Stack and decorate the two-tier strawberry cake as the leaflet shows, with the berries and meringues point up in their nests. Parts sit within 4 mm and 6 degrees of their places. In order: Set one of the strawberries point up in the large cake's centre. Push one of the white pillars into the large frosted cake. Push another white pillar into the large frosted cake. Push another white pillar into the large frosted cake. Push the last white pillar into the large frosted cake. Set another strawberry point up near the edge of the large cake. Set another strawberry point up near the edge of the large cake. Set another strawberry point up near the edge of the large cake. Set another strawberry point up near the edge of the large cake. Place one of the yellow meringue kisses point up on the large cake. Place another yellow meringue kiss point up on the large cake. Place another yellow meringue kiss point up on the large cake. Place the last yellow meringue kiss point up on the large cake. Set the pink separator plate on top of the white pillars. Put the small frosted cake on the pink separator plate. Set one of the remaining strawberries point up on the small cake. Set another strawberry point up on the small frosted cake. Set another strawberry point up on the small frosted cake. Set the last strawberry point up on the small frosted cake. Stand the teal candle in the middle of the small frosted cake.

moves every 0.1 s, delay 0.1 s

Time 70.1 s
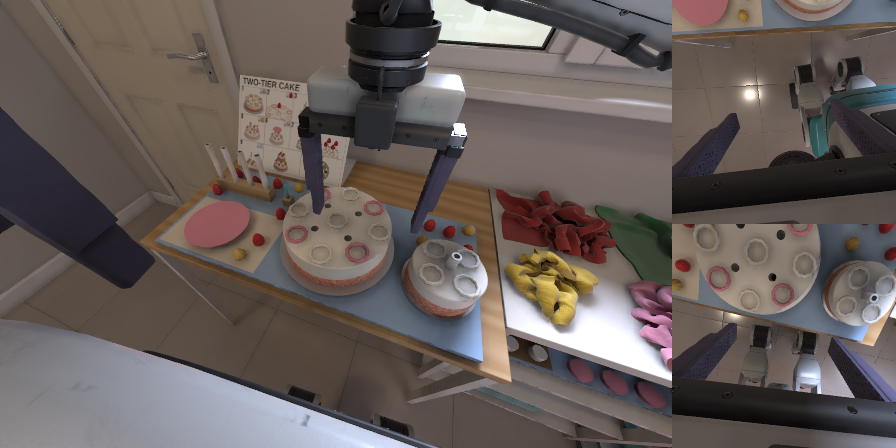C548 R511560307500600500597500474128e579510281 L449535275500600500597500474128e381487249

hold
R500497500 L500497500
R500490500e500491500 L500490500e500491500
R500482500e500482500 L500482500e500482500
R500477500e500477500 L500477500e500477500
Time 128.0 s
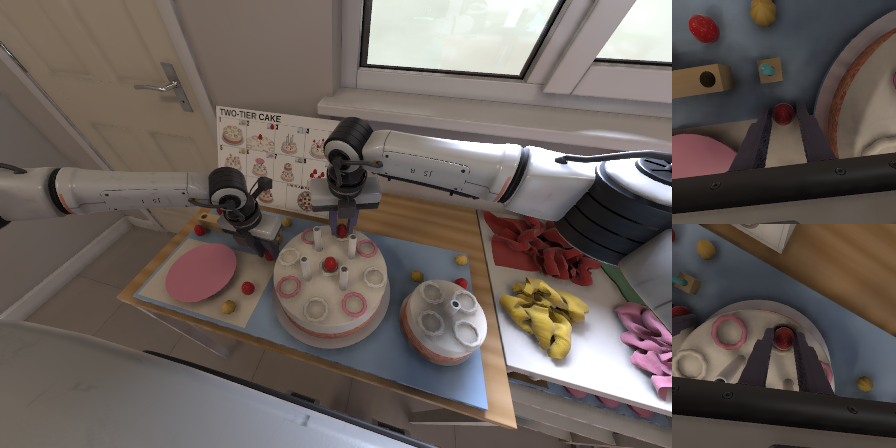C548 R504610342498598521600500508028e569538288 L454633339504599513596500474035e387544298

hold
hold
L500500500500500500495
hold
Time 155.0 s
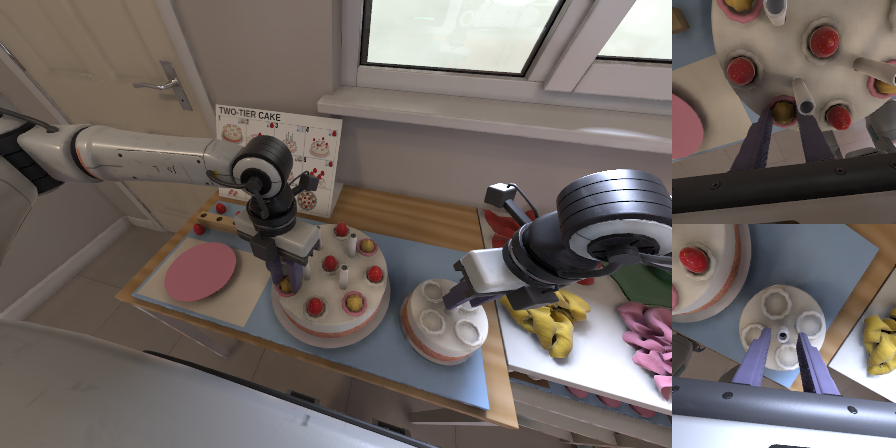C548 R557602293498599514599500511036e625533250 L476608305496600492590500457036e403537310

hold
L500493500
L500482500
L500471500
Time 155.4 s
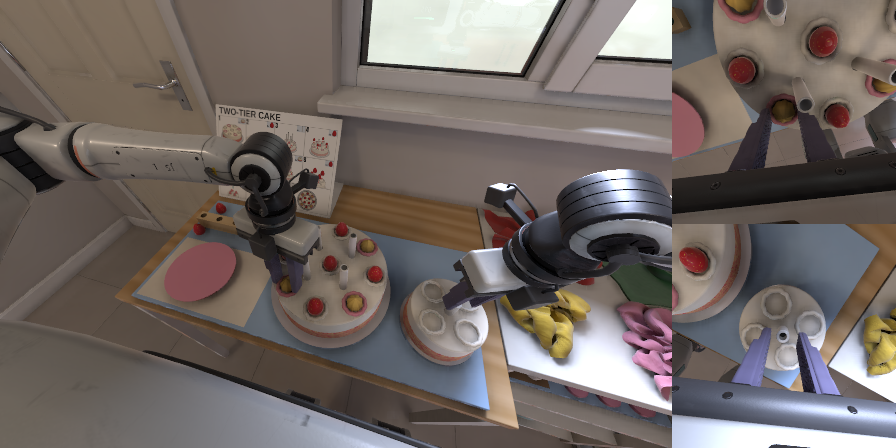C548 R557602293498599514599500511036e625533250 L476605305496600492590500457036e403536310

L500464500
L500470500
L500486500
hold
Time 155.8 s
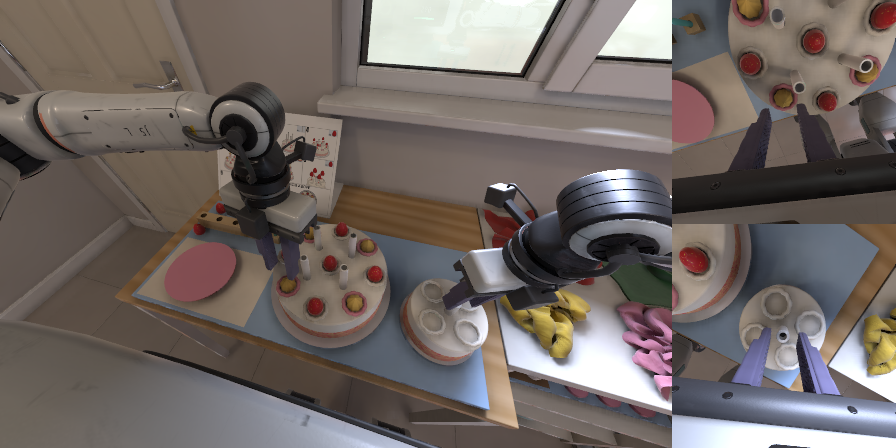C548 R557602293498599514599500511036e625533250 L476593305496600492590500457036e403531310

hold
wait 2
L501500499
L503500498499498499500
L504500498498497498500
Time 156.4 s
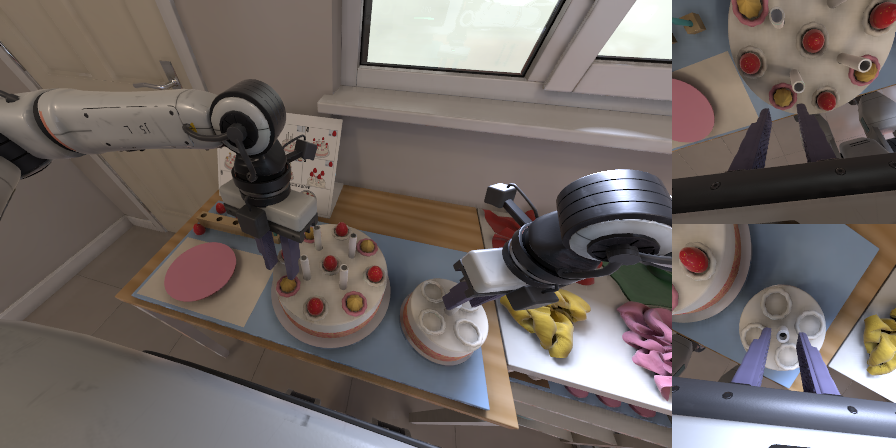C548 R557602293498599514599500511036e625533250 L476593305497600491591499458036e403531310

L506500497497496497500e500508500
L508500496496494497500e500511501
L509500495495492496500e500514500
L510499494494491495500e497515498
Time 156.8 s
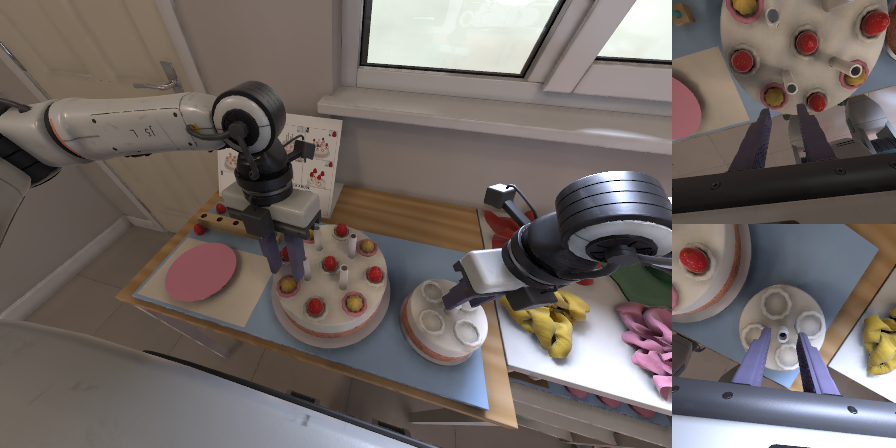C548 R557603293498599514599500511036e625533250 L479594303503599486594493466036e403536310

L511499493493490495500e499518499
L513497494492488495500e500518499
L513497494491486495500e497521497
L513497494490485494500e496521495
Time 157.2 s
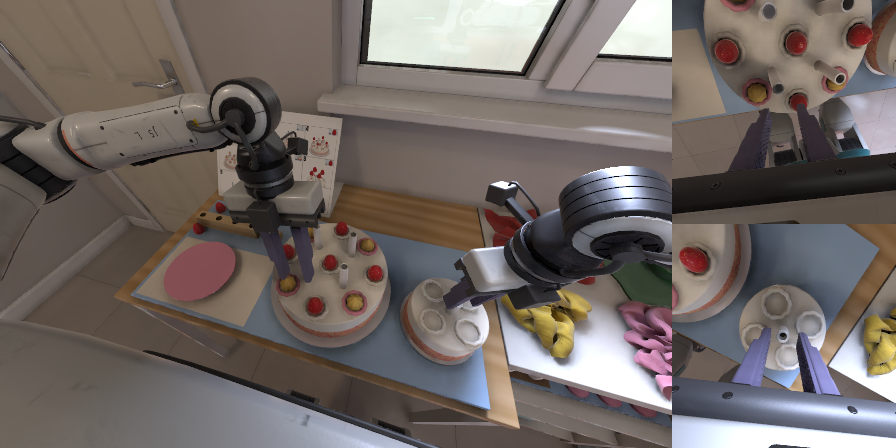C548 R557602293498599514599500511036e625533250 L485592300514596475597482485036e402543309

L512497495488484494500e496524494
L512495497487482494500e497524493
L511494498486481495500e495526491
L509493499485480495500e495526489
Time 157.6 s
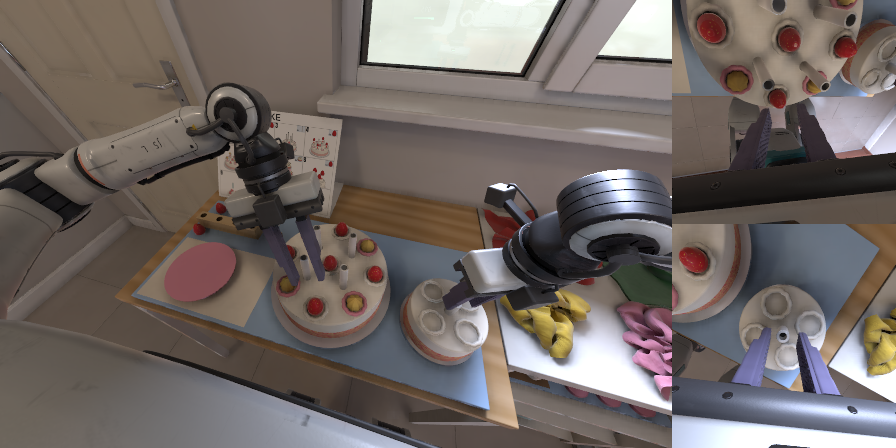C548 R557602293498599514599500511036e625533250 L490590299530588463595474515036e400554306

L506493501483479496500e492527486
L504493504482478496500e493527484
L502494506481478497500e492527482
L499494508480477498500e491526480
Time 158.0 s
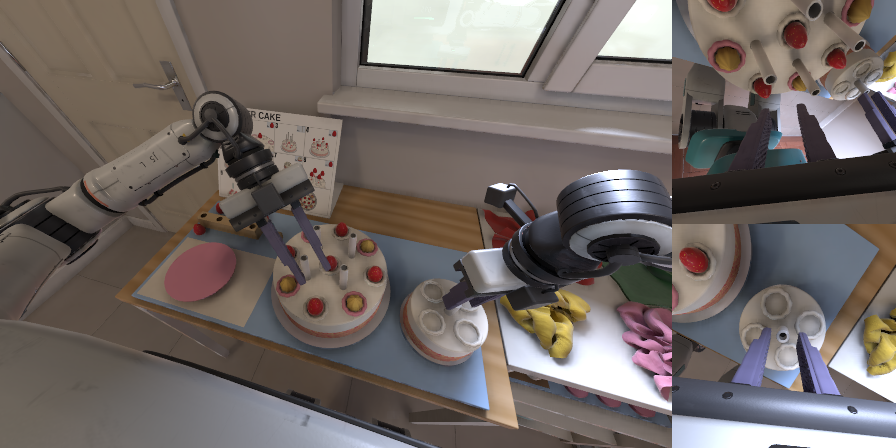C548 R557602293498599514599500511036e625533250 L492587300549574454583478552036e397566299

L495495510479476498500e491525478
L491496513478476498500e489523475
L487497515477476499500e489520474
L484499516476476500500e489518473
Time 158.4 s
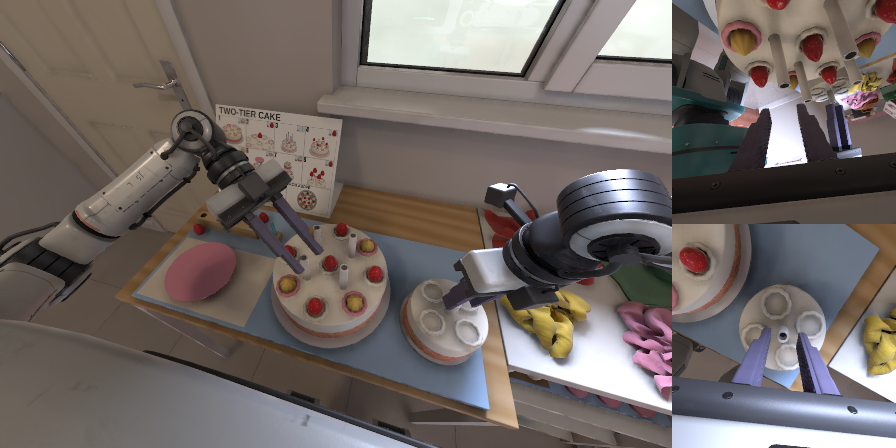C548 R557602293498599514599500511036e625533250 L488585306568557453557499582036e392576289

L480501517476476500500e488517470
L475502517475476501500e487514469
L471503517475476501500e487511468
L468504516476477501500e487508468
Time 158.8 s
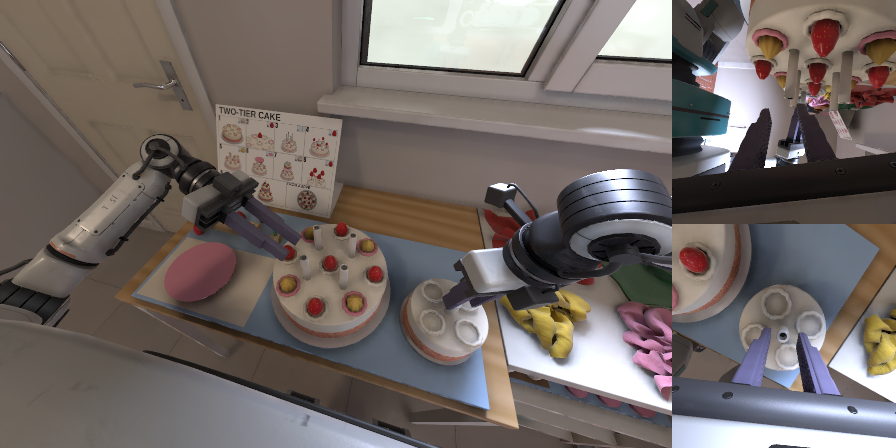C548 R557602293498599514599500511036e625533250 L477586313584541463524533591036e387582275

L465505515476478501500e488505468
L462506514476478501500e488502469
L459506513477479501500e488499469
L458506511478480502500e488497470
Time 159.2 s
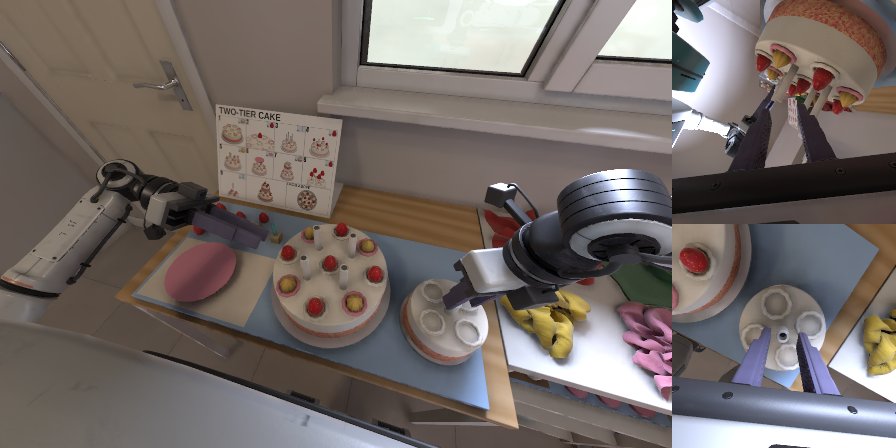C548 R557602293498599514599500511036e625533250 L460588320593531480494564576036e381583261

L458505509479480502500e489494472
L457504507480481501500
L457502505481482501500
L458501503483483501500
